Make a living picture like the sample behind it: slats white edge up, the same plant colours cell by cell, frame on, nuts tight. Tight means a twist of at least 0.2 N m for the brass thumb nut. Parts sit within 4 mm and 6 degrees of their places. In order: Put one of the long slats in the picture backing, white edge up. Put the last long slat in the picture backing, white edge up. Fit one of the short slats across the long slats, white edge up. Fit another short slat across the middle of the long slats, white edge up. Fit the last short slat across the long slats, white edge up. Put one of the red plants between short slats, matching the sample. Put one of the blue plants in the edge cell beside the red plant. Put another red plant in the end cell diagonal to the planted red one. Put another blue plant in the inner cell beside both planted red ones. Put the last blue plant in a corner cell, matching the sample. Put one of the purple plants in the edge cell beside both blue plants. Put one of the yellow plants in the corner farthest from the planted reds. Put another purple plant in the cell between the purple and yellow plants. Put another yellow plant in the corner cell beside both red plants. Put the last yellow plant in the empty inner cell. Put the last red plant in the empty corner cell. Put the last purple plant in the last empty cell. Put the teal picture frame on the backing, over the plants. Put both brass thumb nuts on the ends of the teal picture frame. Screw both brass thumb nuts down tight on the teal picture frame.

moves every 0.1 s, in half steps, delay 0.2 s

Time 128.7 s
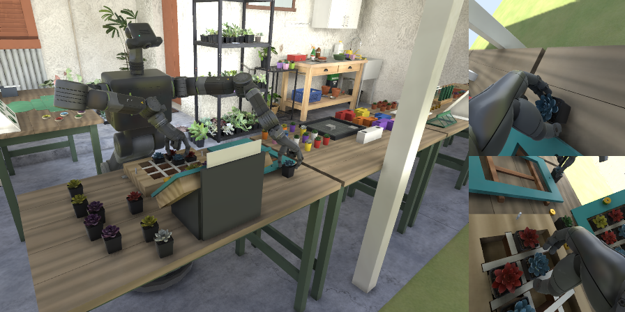C525 R437629548500600500598500481056t514512625i524583625m506583625r490543556l478542551e362558496 L560641546500600500400500505053t515489625i524421626m506420626r490460566l479461560e508569620

R476474399500540500500r500497504l501498505 Lt501488498i500507499m500507498r500500497l501499497
R473488389500538500500r500498504l500499504 L496494498r500500497l501500497
R473494386500536500500 L497478500i499507499
R474498388500536500500e438508493 L494458502t500488499r500500497l500500498
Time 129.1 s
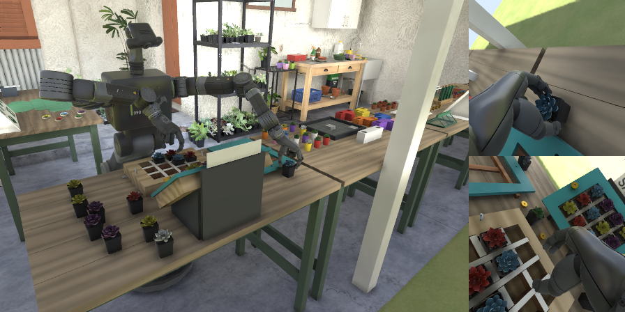C525 R434619533500600500591500458057t515511625i524583625m506583625r490540562l478539556e351552496 L560641546500600500400500505050t515487624i524421626m506421625r491460562l479461556e508569620

R474498390499536498500r500500502l501500502e446506497 L474440503
R475498389499536498500e455510498 L446436500500502500500i499505499m500506499r499499497l500500498
R473498389498534501500r500501501e466512499 L416448498
R473500389498534501500r500501501e472510500 L398470500500504500500l500499498
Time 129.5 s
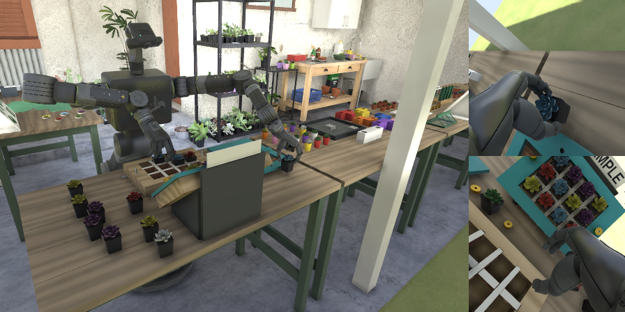C525 R429619510500600500578500437057t515511625i524583625m506583625r490539565l479539559e338554495 L557633546500600500400500505050t515487624i524422625m506421625r491460559l479461554e508566621

R474498388498536501500e476510499 L388484500
R475498389499536498500e484508500 L388490500501502502500r500499499
R474496388499536498500 L386490499501502502500
R473498389499536498500 L385492500501504502500r500499499l500499499
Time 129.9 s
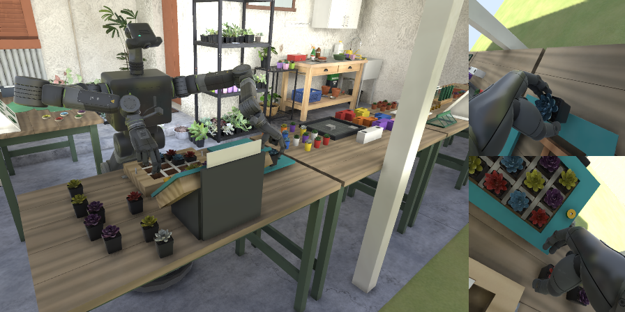C525 R424619487500600500560500420057t515511625i524583625m506583625r490540566l479539560e332556495 L537627546501600499400501507050t515487624i524422625m506421625r490459557l479460552e508560626

R474498390498536501500 L386492499e491484479
R475496389498534501500 L386492499e488478472
R477498391500534500500 L386494499501502502500r500498499l500499500e486482463
R477498391499536498500 L386492499500504500500e483486457
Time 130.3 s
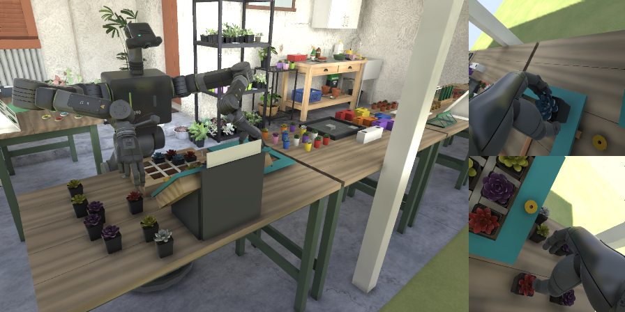C525 R418619462500600500535500406057t515511625i524583625m506583625r490540566l479539560e331559494 L511626546500600500400500509050t515487624i524422625m506421625r490458556l478459551e506556622

R475500392497536500500 L386492499e481488451
R476506393498536501500 L388492500501502502500e476482448
R479516399498538501500 L388492500501502502500
R480530411497538500500 L388494500501504502500
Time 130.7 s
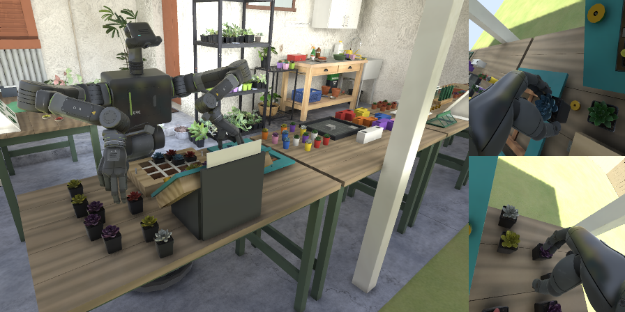C525 R413620439500600500511500401057t515511625i524583625m506583625r490540566l479539560e337560493 L489625545501600500401501511050t515487624i524422625m506421625r490457555l478458551e502552613

R486536437497534500500 L388492500
R491542466499526498500e542524498 L393496501
R498528488499514498500 L417506502500502500500
L443514502
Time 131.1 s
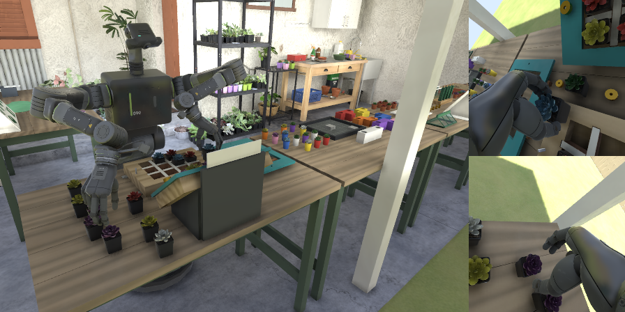C525 R410626425500600501489501401057t515511625i524583625m506583625r490540566l479539560e345565492 L469624545500600500401500512050t515487624i524422625m506421625r490457555l478458551e497551603

R501498504498500501500 L473512504
hold
hold
L501498502
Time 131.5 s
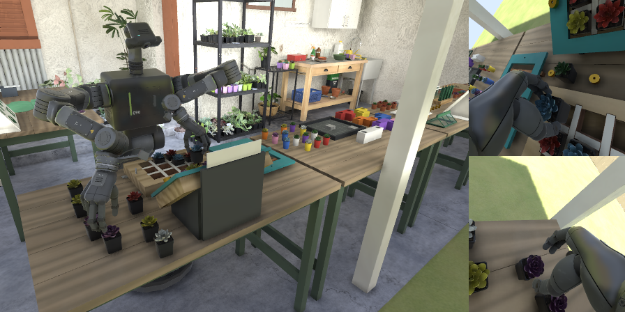C525 R410629424500600500485500401057t515511625i524583625m506583625r490540566l479539560e347566492 L458626545501600500401501513050t515487624i524422625m506421625r490457555l478458551e491551594

hold
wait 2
R502496503 L502498503
hold
hold
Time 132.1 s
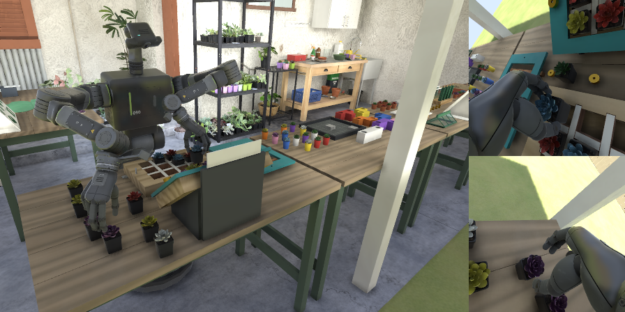C525 R410629425500600500486500401057t515511625i524583625m506583625r490540566l479539560e347566492 L458626545500600500401500513050t515487624i524422625m506421625r490457555l478458551e491551594

R501496504
hold
hold
R500514503t500496500i500503500m500503500 L501516504
R501532502 L502534506498502501500
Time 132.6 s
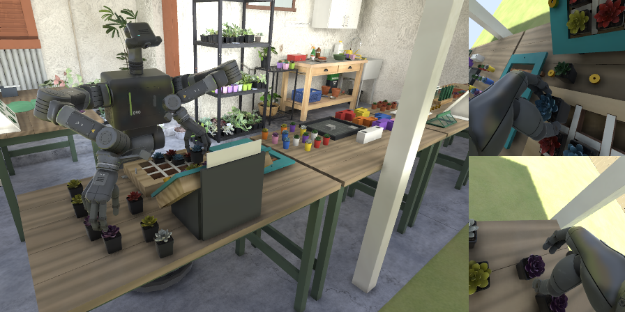C525 R410629425500600500486500401057t515511625i524583625m506583625r490540566l479539560e348566492 L459626545500600500401500513050t515487624i524422625m506421625r490457555l478458551e491551594

R501546502t500497500 L501546504e501524489
R502546503 L501546504e498522488
R501540504 L500540503
R500530503 L500530503
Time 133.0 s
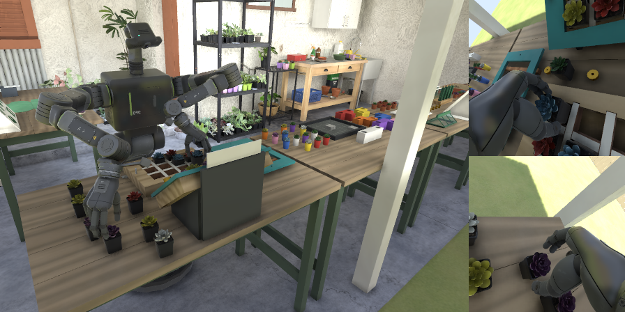C525 R411637425500600500486500401063t515507625i524586625m506586625r490540566l479539560e349570492 L459634545500600500401500514050t515487624i524422625m506421625r490457555l478458551e491555592

R500514503 L500516503
hold
hold
hold
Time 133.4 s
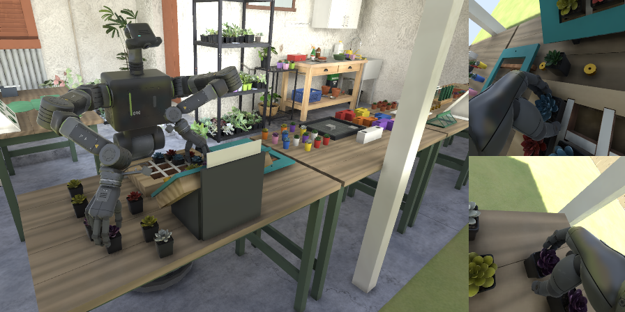C525 R411641425500600500486500401063t515507625i524586625m506586625r490540566l479539560e349573492 L459639546500600500401500514050t515487624i524422625m506421625r490457555l478458551e491558591

R501498502500502500500t500505500i500495500m500495500 Lt500494500i499503500m500503500
Lt499500500i500501500m500501500
Ri500495500m500495500 Lt500501500i500499500m500499500
Rt500504500i500495500m500495500 L500496503t500501500i500498500m500498500
Rt500504500i500495500m500495500 L500476503t500502500i500497500m500497500
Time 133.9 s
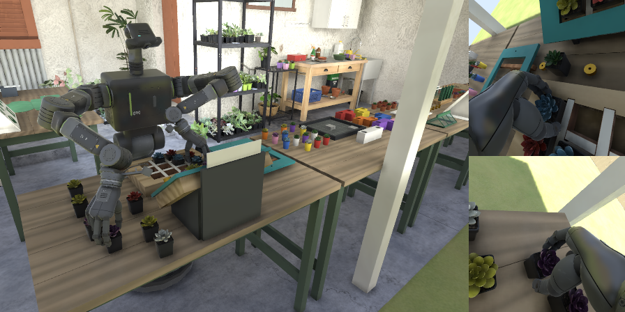C525 R411642425500600500485500401055t515511625i524582625m506582625r490540566l479539560e350573492 L459639546500600500401500514052t515488624i524421625m506421625r490457555l478458551e491558591

Rt500499500i500499500m501500500 L501452502500502500500
Rt500504500i499499500m500499500r500500499l500500499 L508422504500510500500
Rt501509499i499497500m500497499r500500497l500500498 L522410508500518500500r500502504l501502503
Rt501513499i499495500m500495499l501500497 L557422516500526500500t500499500l500501503e538458590
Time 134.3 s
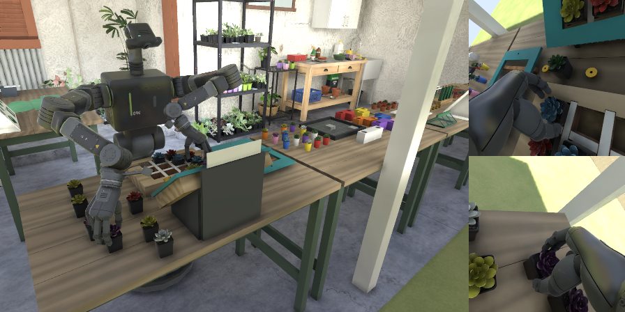C525 R411642425500600500485500401054t515511625i524579625m506580626r490540566l479539560e350573492 L459631546500600500401500516057t515490624i524418625m506418625r490457555l478458551e492554594

Rr500500497 L592450522500530500500i499499500r500502507l501502505e550476614
Rt500512499i500492499m500493499r500500497l501500497 L614474527500532500500r500500504l500501503
R501494504r500500497 L616484527500532500500r500500502
R500476503r500500497l500500498 L614488527500530500500r500500502l500500502
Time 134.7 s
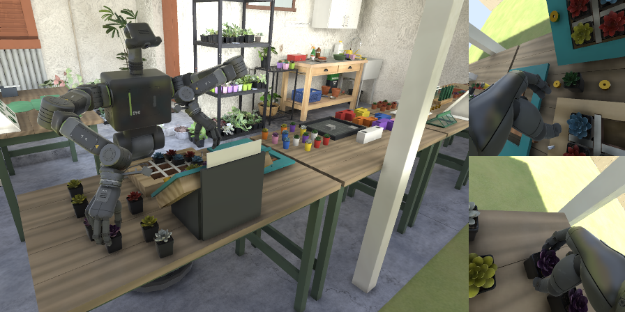C525 R411641425500600500485500401051t515513625i524579626m506580626r490540563l479539557e350573492 L472620548500600500405500533057t515490624i524418625m506418625r490459561l478460555e498548609

R498450501i499494499r500500497l500500498e497474502 L612488525499530498500
R498420504e491460505 L614488527499530498500r500500502
R500402516r500501497l500501498e491452505 L614488527499530498500r500500502l500500502
R508408545500498500500e478450507 L614488527499530498500
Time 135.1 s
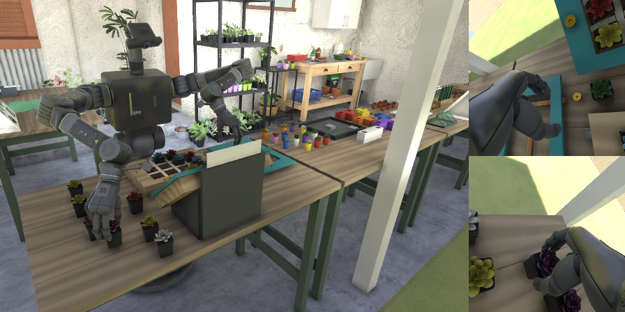C525 R411635425500600500485500401050t515513625i525578625m506579626r491540559l479539554e349571492 L495617553499600500415499552057t515489624i523417625m506418625r490459564l478460558e507553635

R514430578e475452507 L614488527499530498500r500501501
R517460602r499501499l500501499 L614490527502528499500r500501501l501501501e497524554
R519478610 L610488525500528497500e496516539
R518492616 L594490522499526498500e497512525
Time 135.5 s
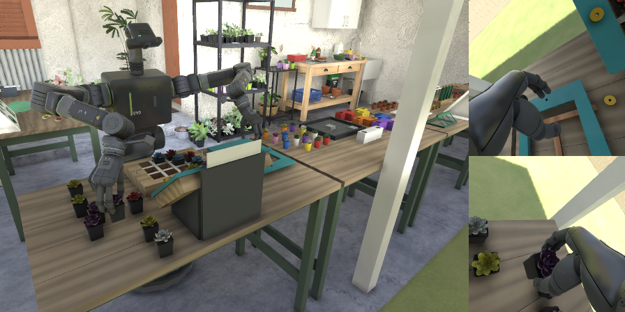C525 R413619436500600499486500401050t515513625i524578625m506579626r491541557l479540552e345561493 L519616558499600500427500569057t515489624i523417625m506418625r490460566l478460559e508560653

R518500616t501512498r500502499l500501499 L572492517499520498500
R521498616 L540494509
R520502617 L514496504500504497500
R522500618
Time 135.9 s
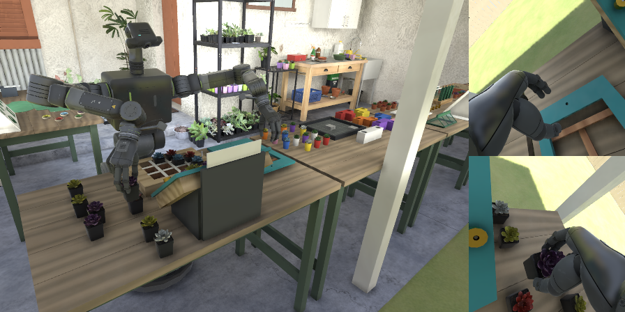C525 R417618458500600499486499401050t515513624i524578625m506579626r490542556l478542551e342555494 L537614562499600499439500579057t515489624i523417625m506418625r490460566l479461560e507563660

R526500615
R530500614e556484512 L497498500500500500500
R533500612e564482516
R539498612e572484519
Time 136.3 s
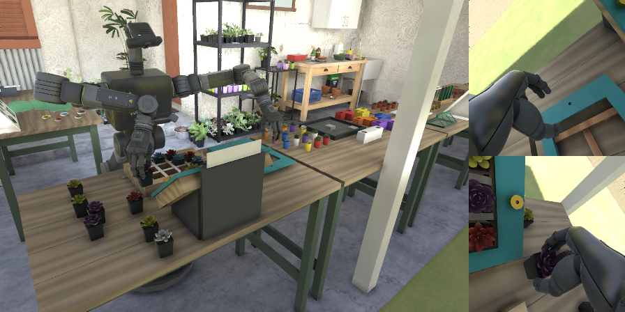C525 R422618482500600499486499401050t515513624i524578625m506579626r490543556l478542551e348553495 L538614562500600500439500580057t515489624i523417625m506418625r490460566l479461560e507563660

R542498610
R545500607
R545498605
R549500607e588496540
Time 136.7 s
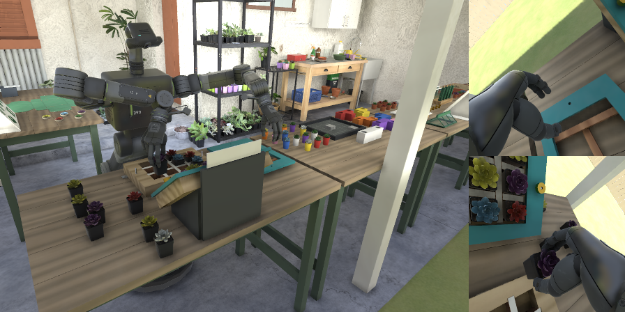C525 R432618506500600499486499401050t515513624i524578625m506579626r490543556l478542551e366550500 L538614562500600500439500580057t515489624i523417625m506418625r490460566l479461560e508563660

R549500607e590496548
R550506604e589502554
R546516596
R531534567
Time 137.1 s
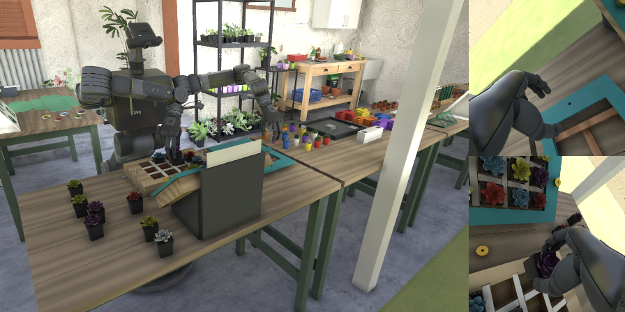C525 R441618525500600499485499401050t515513624i524578625m506579626r490543556l478542551e379550507 L538614562500600500439500580057t515489624i523417625m506418625r490460566l479461560e508563659

R515542534502498499500
R502532509
hold
hold
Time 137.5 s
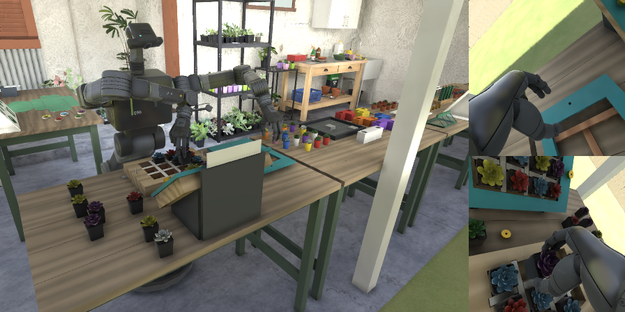C525 R447626537500600500486500401050t515513624i524578625m506579626r490543556l478542551e393555515 L538614562500600500439500580057t515489624i523417625m506418625r490460566l479461560e508563659

hold
hold
hold
hold
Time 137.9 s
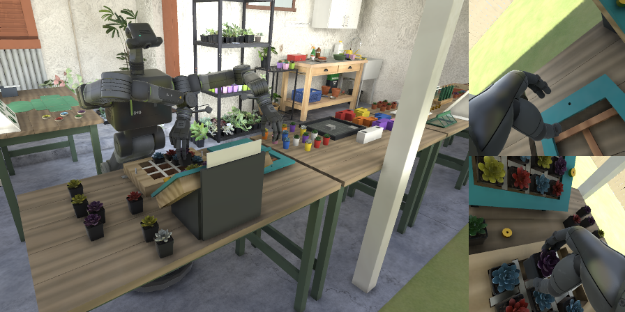C525 R447626537500600500486500401050t515513624i524578625m506579626r490543556l478542551e393555515 L538614562500600500440500580057t515489624i523417625m506418625r490460566l479461560e508563659

R496498498 L494496499
R493498498
hold
R497498500
hold
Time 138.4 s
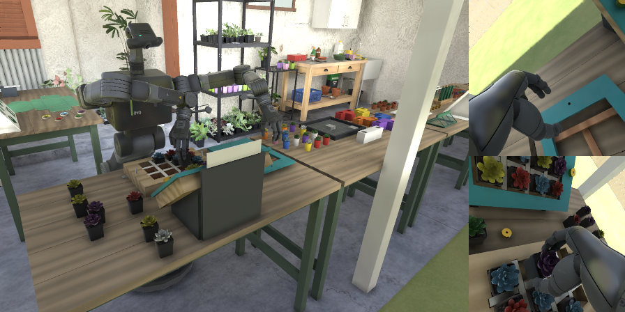C525 R447626537500600500486500401050t515513624i524578625m506579626r490543556l478542551e392555514 L537614562500600500439500580057t515489624i523417625m506418625r490460566l479461560e508563659

Rt502512499i498494499m500493498
R497508500
R497524500
R497538500
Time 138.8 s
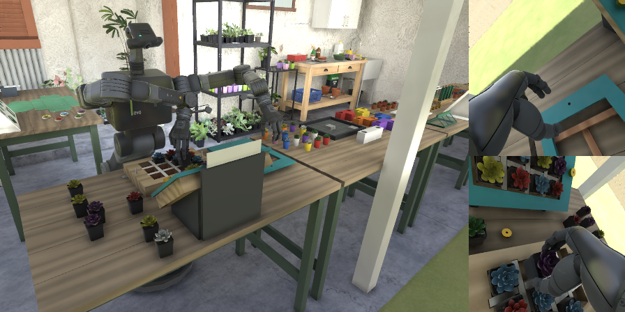C525 R447626537500600500486500401050t516513624i524578625m506579625r490543556l478542551e392555514 L537614562500600500440500580057t515489624i523417625m506418625r490460566l479461560e508563659

R497546500e512546496
R497546500e511554494
R497538500
R497522500t499513499m501494499
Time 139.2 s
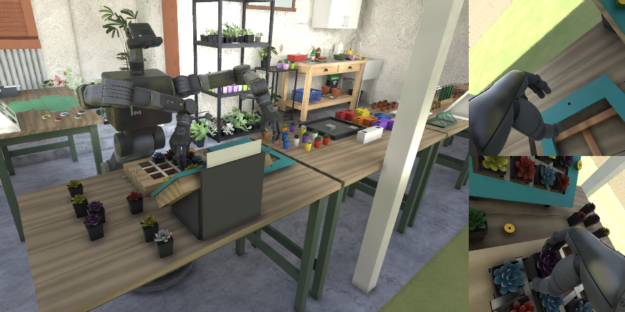C525 R447636537500600500486500401050t516513624i524578625m506578625r490543556l478542551e394563513 L537614562500600500439500580057t515489624i523417625m506418625r490460566l479461560e508563659

R497510502
hold
hold
hold
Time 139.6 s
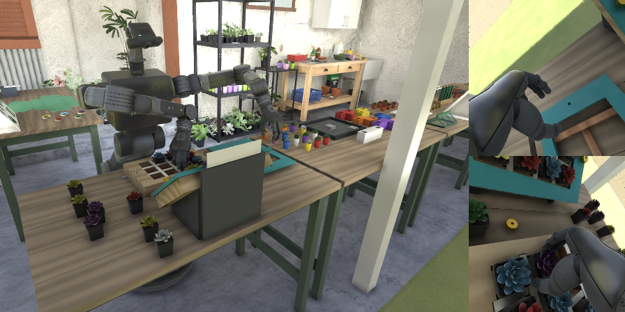C525 R447639537500600500486500401050t515513624i524578625m506578625r490543556l478542551e394565513 L537614562500600500440500580057t515489624i523417625m506418625r490460566l479461560e508563659

Rt500506500i500497500m500497500
Rt501500500i500500501m500499500
Rt500499500i500501500m500501500
R497494500t500499500i500502500m500502500
R497476500t500498500i500502500m500503500
R497454500500498500500i499502500
R491428495500490500500
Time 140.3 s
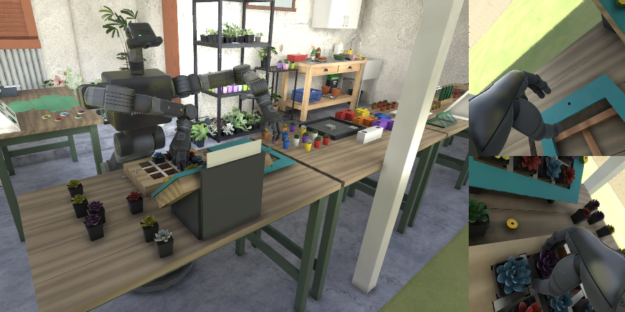C525 R447639537500600500486500401054t515511624i524580625m506580626r490543556l478542551e394565513 L537614562500600500439500580057t515489624i523417625m506418625r490460566l479461560e508563659

R479416486500480500500t500501500i500502500m500501500r500499502l500500502
R453432466500472500500t500501500r500498506l501498505e430448464
R426462446500466500500r500498504l500498503
R408484433500464500500r500497504l501498505
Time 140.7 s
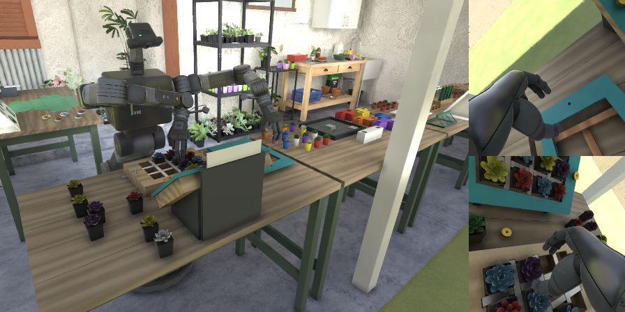C525 R444625535500600500496500400057t515510624i524582625m506582625r490542557l478542552e390558511 L538614562500600500440500580057t515489624i523417625m506418625r490460566l479461560e508563659

R403492429500464500500r500498504l500500503
R405496430500466500500e353498454
R413498429500466500500l500500502e350504469
R422498419498464501500r500501502l501499502e340512479
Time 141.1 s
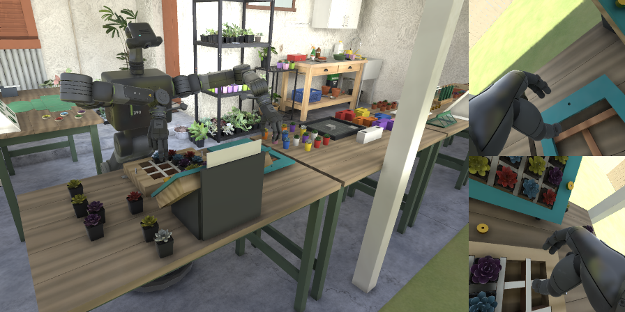C525 R424622520500600500523500403057t515510624i524582626m506582625r490539564l478540558e358553497 L537614562500600500440500580057t515489624i523417625m506418625r490460566l479461560e508563659

R436496410498462501500
R459498400500462500500
R479500394500460500500
R504498389500462500500
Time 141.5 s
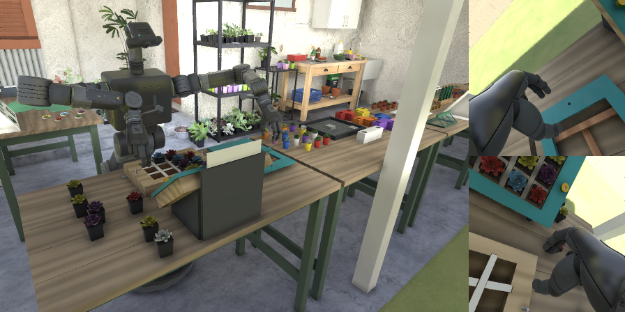C525 R412621505500600500544500410057t515510624i524582626m506582625r490540565l479539559e334556494 L537614562500600500439500580057t515489624i523417625m506418625r490460566l479461560e508563660

R524498392500464500500e474516503
R538498393499466498500e506506498
R543498394497466500500
R546496394497466500500
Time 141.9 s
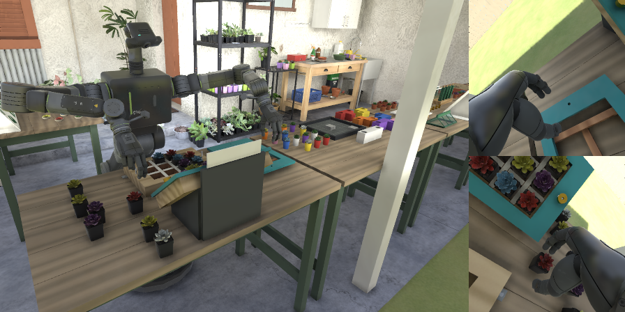C525 R414622483500600501566501425057t515510624i524582626m506582625r490540566l479539560e319561496 L537614562500600500439500580057t515489624i523417625m506418625r490460566l479461560e508563659

R546496397499466498500
R546498397499466498500
R547502399500466500500
R545508403500464500500
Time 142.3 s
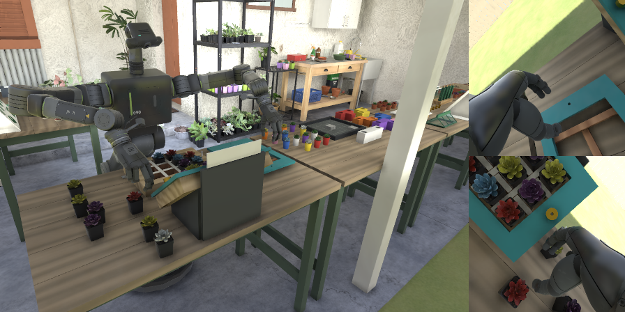C525 R424622458500600500583500445057t515510624i524582626m506582625r490540566l479539560e329565493 L537614562500600500440500580057t515489624i523417625m506418625r490460566l479461560e508563660

R543514409499464498500
R533526433499468498500
R522534457499474498500
R511528481500482500500
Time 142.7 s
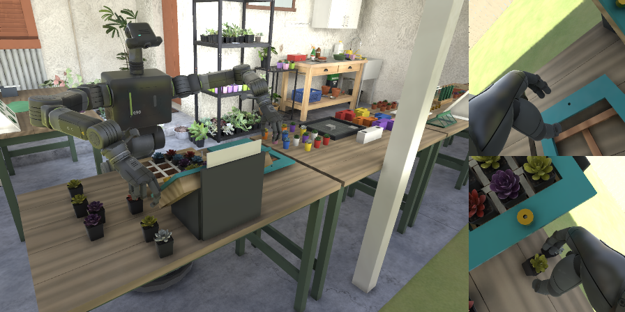C525 R432624441500600500593500463057t515510624i524582626m506582625r490540566l479539560e342571491 L537614562500600500439500580057t515489624i523417625m506418625r490460566l479461560e508563660

R503512495
hold
hold
hold
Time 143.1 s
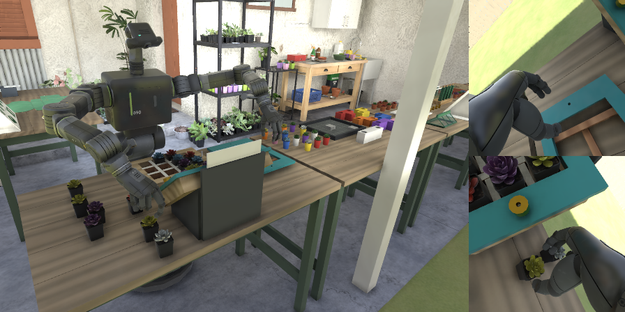C525 R434629437500600500596500473057t515510624i524582626m506582625r490540566l479539560e352577492 L537614562500600500439500580057t515489624i523417625m506418625r490460566l479461560e508563660

hold
hold
R498498504
hold
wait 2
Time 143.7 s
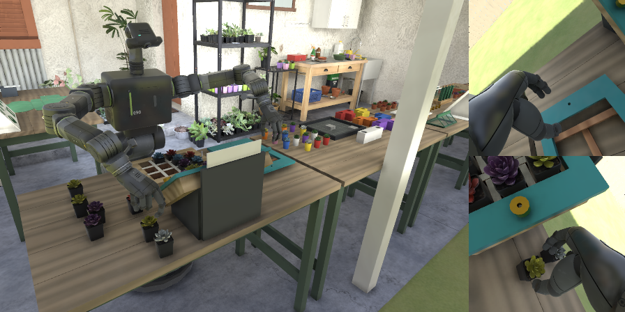C525 R434629437500600500596500473057t515510624i524582626m506582625r490540566l479539560e352577492 L537614562500600500439500580057t515489624i523417625m506418625r490460566l479461560e508563660

R497516500499498498500t500497500i500504500m500504500e503504500
R497534500499496498500
R497546500
R498546501500498500500
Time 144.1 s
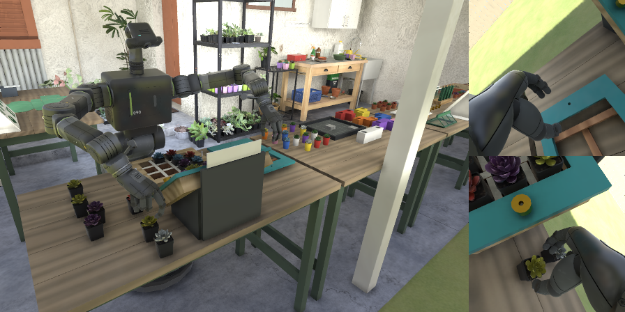C525 R434632437500600499597500474062t515509624i524585626m506585625r490540566l479539560e352578492 L537614562500600500439500580057t515489624i523417625m506418625r490460566l479461560e508563660

R498542501
R497532502
R497516502
hold
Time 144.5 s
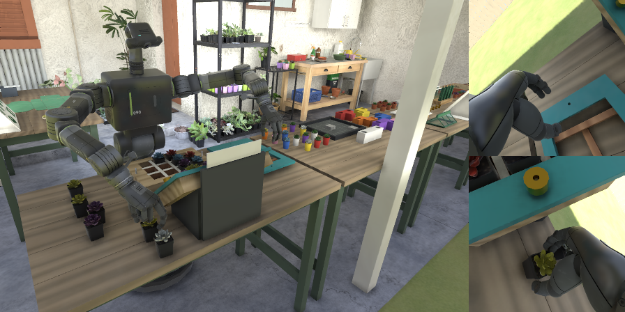C525 R434641437500600500597500475064t515508624i524586626m506586625r490540566l479539560e353583492 L537614562500600500440500580057t515489624i523417625m506418625r490460566l479461560e508563660

hold
Rt500503500i500498500m500497500
Rt500505500i500495500m500495500
Rt500505500m500495500
Rt500505500i500495500m500495500
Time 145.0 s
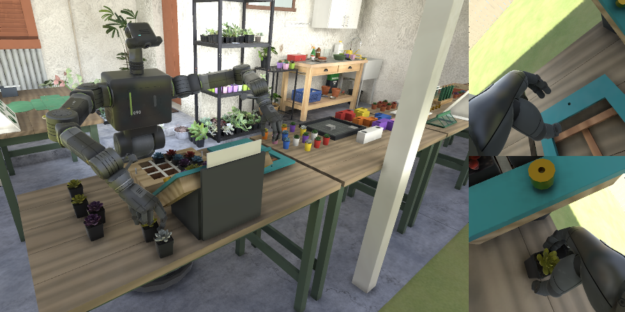C525 R434641437500600499597500475059t515510624i524584626m506584626r490540566l479539560e352583492 L537614562500600500439500580057t515489624i523417625m506418625r490460566l479461560e508563660

Rt500504500i500495500m500495500
Rt500499500i500495500m500499500
Rt500501500i500499500m500499500
Rt500507499i499499499m500498499r500500499l500500499
Rt501512499i499498500m500495499r500500497l500500497
Rt501513499i499496500
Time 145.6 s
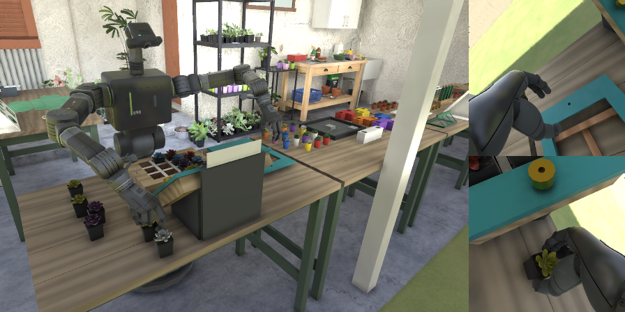C525 R434641437500600500597500475054t515511625i524579626m506580626r490540566l479539560e352583492 L537614562500600500439500580057t515489624i523417625m506418625r490460566l479461560e508563660

Ri500493500m500493499r500500497l501500497
R498494501r500500497l501501498
R497478500t500511499l501501498
R497454500i499494499r500500497l500500498
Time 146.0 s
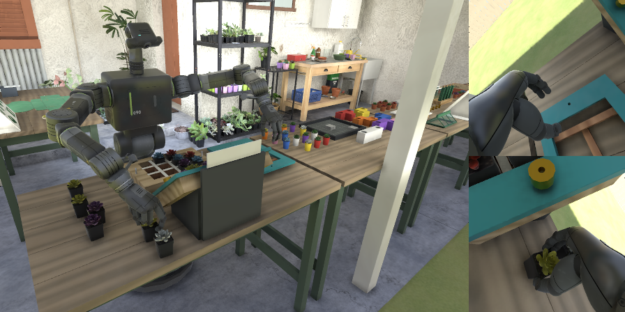C525 R434641437500600500597500475051t516514624i524579626m506580625r490540562l479539556e352583492 L537614562500600500440500580057t515489624i523417625m506418625r490460566l479461560e508563660

R497422502500498500500
R493404511r500501497l500500498e486450498
R473408534500496500500e446448497
R451430560500496500500e412452496
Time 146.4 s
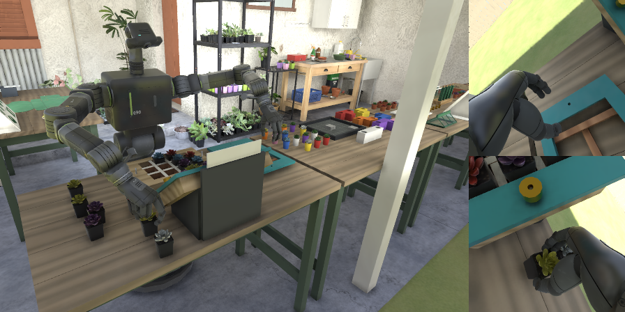C525 R434634437500600500597500476050t515514624i524578625m506579625r491540559l479540554e352580492 L537614562500600500440500580057t515489624i523417625m506418625r490460566l479461560e508563660

R436456580t500512499r499501499l500501499
R430476589502496499500
R428492593
R431498593r500501499l500501499e399494521
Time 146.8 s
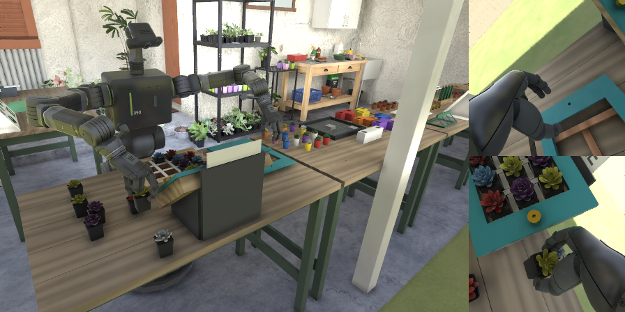C525 R425619450500600499598500478050t515514625i524578625m506579625r490541557l479540552e330570492 L537614562500600500440500580057t515489624i523417625m506418625r490460566l479461560e508563660

R437498597501496502500e412492524
R444500603e423496526
R461500608501496502500e441502522
R479500611502496499500e460500517
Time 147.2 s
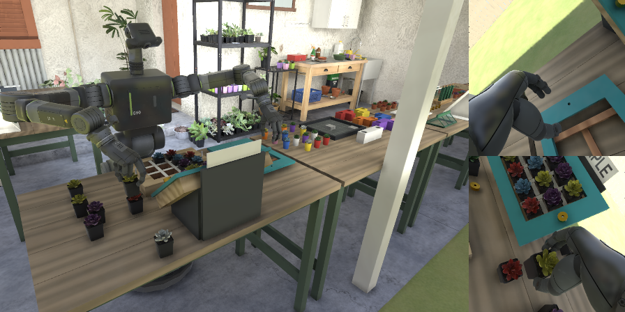C525 R413618466500600499598499480050t515514625i524578625m506579625r490542556l478542551e315569496 L537614562500600500439500580057t515489624i523417625m506418625r490460566l479461560e508564660

R500500612502496499500
R520498612500496500500
R538500608501496502500
R548500605
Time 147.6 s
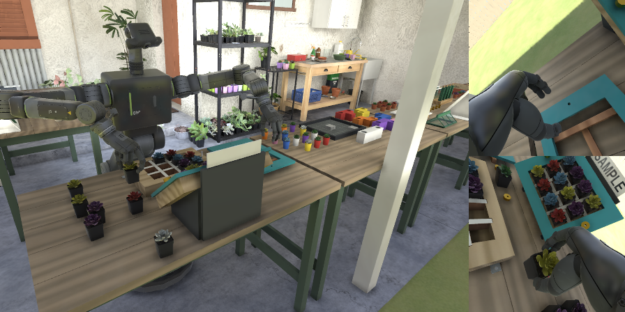C525 R408618488501600499598499482050t515514625i524578625m506579625r490542556l478542551e306568499 L537614562500600500439500580057t515489624i523417625m506418625r490460566l479461560e508563659

R551506602503496500500e568480479
R549514597e575482481
R532532566
R515544534500498500500t502512498r500501499
